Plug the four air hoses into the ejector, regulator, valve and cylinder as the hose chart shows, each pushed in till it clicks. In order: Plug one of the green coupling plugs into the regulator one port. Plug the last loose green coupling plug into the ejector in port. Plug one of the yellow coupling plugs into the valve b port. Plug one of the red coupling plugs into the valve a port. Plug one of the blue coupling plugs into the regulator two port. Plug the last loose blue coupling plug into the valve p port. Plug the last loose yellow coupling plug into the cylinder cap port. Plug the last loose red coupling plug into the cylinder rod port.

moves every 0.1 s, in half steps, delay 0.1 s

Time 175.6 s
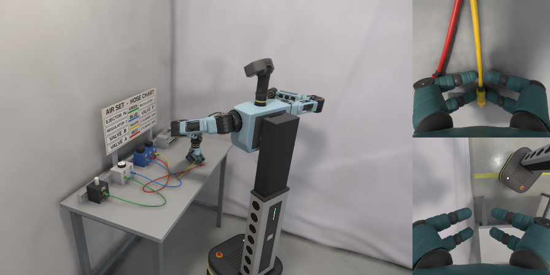C525 R621687723500600500460500409026t519479609i519522609m481521609r481479609e683636679 L491749668500600500411500545008t519511608i519487608m481486608r481513608e468658604

Lt500496501i500504501
Lt500496501i500504501
Lt500496501i500504501
Lt500499500i500503499m500503499r500497499
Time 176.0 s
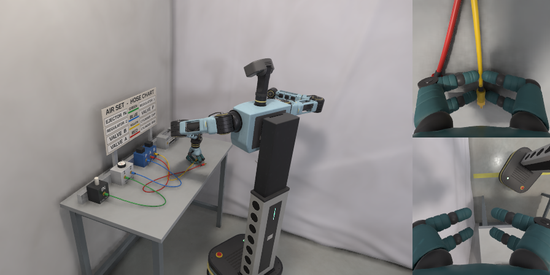C525 R621687723500600500460500408026t519479609i519522609m481521609r481479609e683636679 L491749668500600500411500545002t519508608i519490608m481486608r481514608e469658604

Lt499493495i500512491m500513492r500487492
Lt499488490i500519483m500520484r500480484
Lt500487489i500520481m500520482r500480482
hold
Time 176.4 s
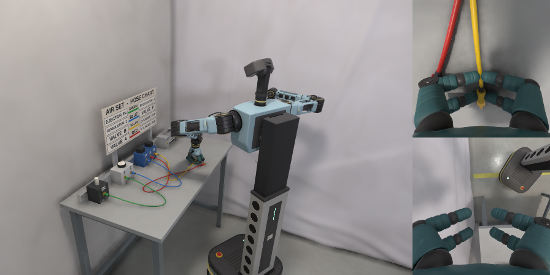C525 R621687723500600500460500408026t519479609i519522609m481521609r481479609e684636679 L491749668500600500411500545000t519507607i519491607m481489607r481511607e469658604

L500502494
L500490494
L501470496m500519483
L499444496
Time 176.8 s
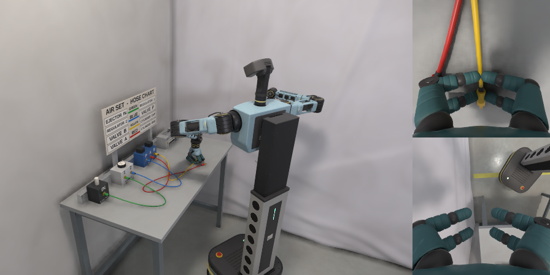C525 R621687723500600500460500408026t519479609i519522609m481521609r481479609e684636679 L491748667500600500411500545000t519507607i519491607m481489607r481511607e468657604

L497424503500492500500
L492412513500480500500
L483406531500464500500
L475410544500448500500
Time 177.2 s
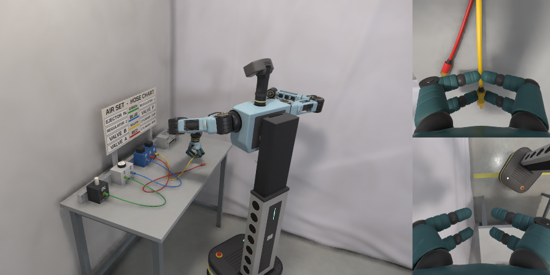C525 R621687723500600500460500408026t519479609i519522609m481521609r481479609e684636679 L490736669500600500408500539000t519507607i519491607m481489607r481511607e466653602

L473418550500442500500
L475430544500446500500
L480446534500456500500
L485460524500468500500
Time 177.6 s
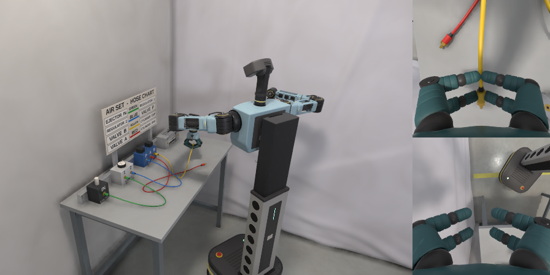C525 R621687723500600500460500408026t519479609i519522609m481521609r481479609e684636679 L486722678500600500400500506000t519507607i519492607m481489607r481511607e466648606

L491474516500480500500
hold
hold
hold
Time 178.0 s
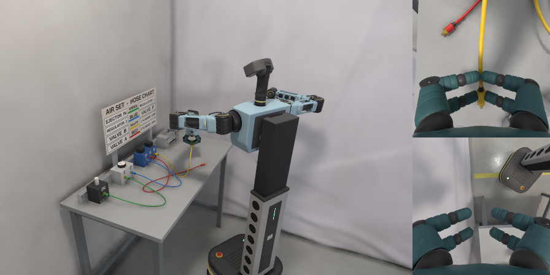C525 R621687723500600500460500408026t519479609i519522609m481521609r481479609e684636679 L484719680500600500400500497000t519507607i519492607m481489607r481511607e467647607

hold
hold
L498500494 B500500499
L496500493500498500500 B500500498
L494500489 B500499496
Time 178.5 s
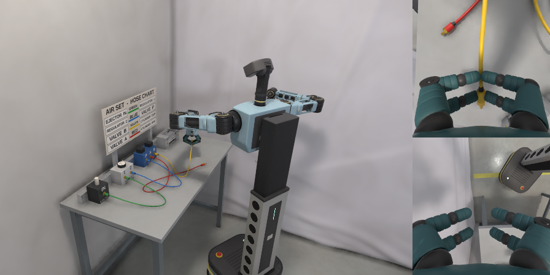C525 R621687723500600500459500409026t519479609i519522609m481521609r481479609e684636679 L484719680500600500400500497000t519507607i519492607m481489607r481511607e467647607

L492498488 B500499495
L491498486500496500500 B500499494
L488498483 B500499493
L487500481500496500500 B501499492
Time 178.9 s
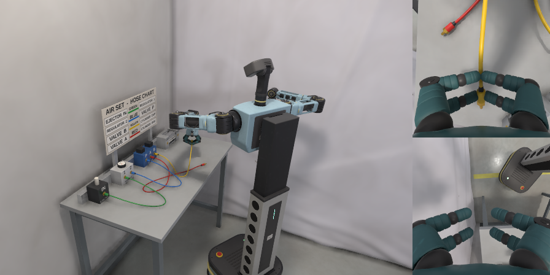C525 R623687723500600500458500409026t519479609i519522609m481521609r481479609e686636677 L485719680500600500400500497000t519507607i519492607m481489607r481511607e466646608

L486500477500496500500 B501499491
L481500477500494500500 B500499490
L481498475500494500500 B500498489
L480498471500494500500 B500498487
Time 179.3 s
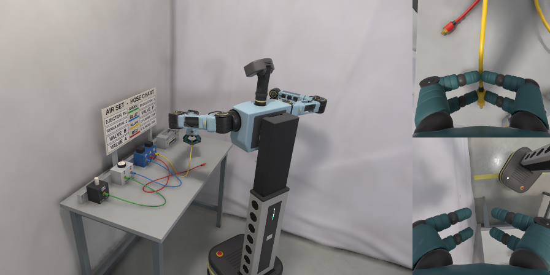C525 R627687722500600500456500410026t519479609i519522609m481521609r481479609e688636675 L485719680500600500400500497000t519507607i519492607m481489607r481511607e465646608

L480498471500494500500e488488477 B500498486
L476500468500492500500e487488475 B500498486
L474500467500492500500e487494468 B501498485
L472498463499492498500e487496468 B501498484
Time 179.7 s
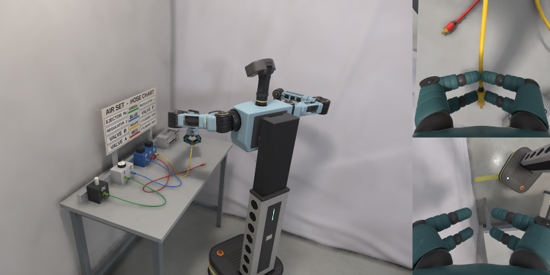C525 R633687721500600500452500412026t519479609i519522609m481521609r481479609e692636671 L485719681499600500400499497000t519507607i519492607m481489607r481511607e464645609

L470500462499492498500e487500462 B500498483
L469500460500490500500e486500460 B500497482
L469498458500490500500e486494460 B501497481
L469498458498490501500e487492462 B501497480
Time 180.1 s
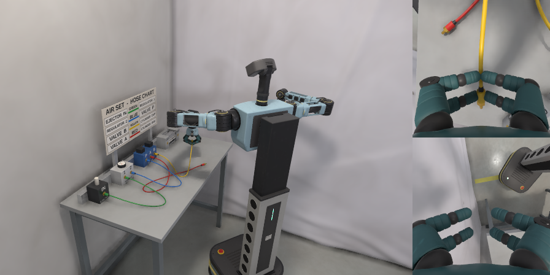C525 R639687719500600500448500415026t519479609i519522609m481521609r481479609e696636667 L485719681500600500400500498000t519507607i519492607m481489607r481511607e463645609

L466500457498490501500i500519482e487498456 B500497479
L465500455498490501500e487496456 B500497479
L464498451500488500500 B501497479
L462498450500488500500 B501497478
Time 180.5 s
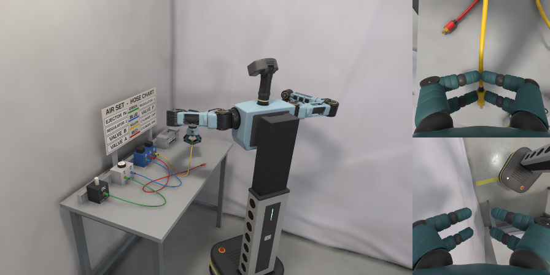C525 R648687716500600500442500418026t519479609i519522609m481521609r481479609e702636660 L485719681500600500400500498000t519507607i519492607m481489607r481511607e462643611

L460500450500488500500 B500497477
L460500450500488500500 B500497476
L461500448500488500500 B501496476
L461498448500488500500 B501496476
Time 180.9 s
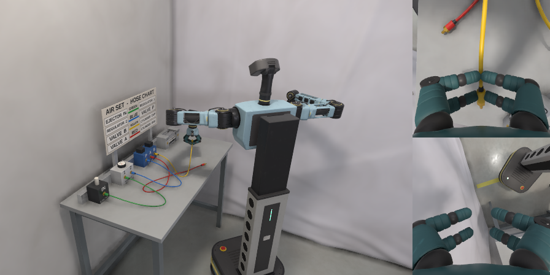C525 R657687712500600500436500423026t519479609i519522609m481521609r481479609e707636652 L485719681500600500400500498000t519507607i519492607m481489607r481511607e462643611

L461500448498488501500 B500496476
L460498446498488501500 B500497475
L458498445498488501500 B501497475
L458500445500488500500 B501496475
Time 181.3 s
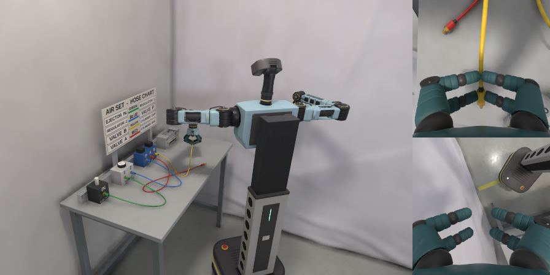C525 R666687709500600500432500427026t519479609i519522609m481521609r481479609e711636646 L486719681500600500400500498000t519507607i519492607m481489607r481511607e462642612

L457500447500486500500 B501496475
L458500447500486500500 B501497475
L458498447498486501500 B500497475
L458500445497488499500r500481483 B500496475
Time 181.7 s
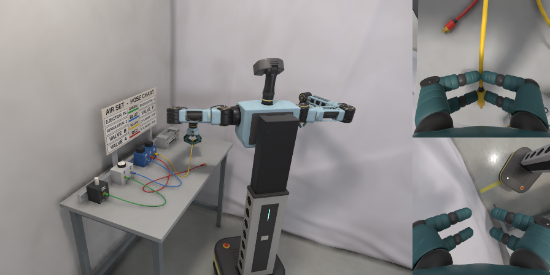C525 R676687703500600500426500433026t519479609i519522609m481521609r481479609e716636636 L486719681500600500400500498000t519507607i519492607m481489607r481511607e463640612

L458498445500488500500 B501496475
L460498446500488500500 B501496475
L459500448500486500500 B500497475
L458500447498486501500 B500497476
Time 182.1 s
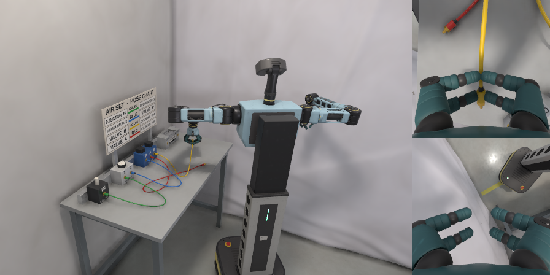C525 R685687697500600500421500439026t519479609i519522609m481521609r481479609e720636627 L486719682500600500400500498000t519507607i519492607m481489607r481511607e465639612

L458500447498488501500 B501496476
L458498447500488500500 B501496477
L462498450500488500500 B501497477
L464498451500488500500 B500497477
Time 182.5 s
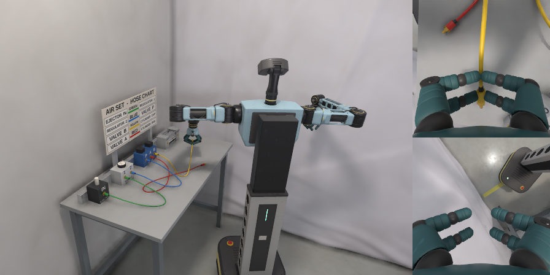C525 R692686691500600500417500444026t519479609i519522609m481521609r481479609e722636621 L486719681500600500400500498000t519507607i519492607m481489607r481511607e467638612

L462500452498488501500 B500497478
L464500451498488501500e506494449 B500497479
L465500453500490500500e507498451 B501497479
L466500457500490500500 B501497480
